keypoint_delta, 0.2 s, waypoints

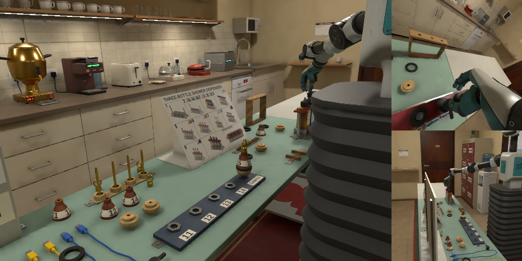R 556 247 1455, 0 100 0, -13 0 99, 33, tips 15 23 124, 23 70 125, 6 71 125, -10 40 66, -22 39 59. Base. Camera 459, -1 29 96, 100 3 0

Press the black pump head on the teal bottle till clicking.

R501503500501501496500501505t500499500i500500500m500500500r500500500l500500500 B500500500
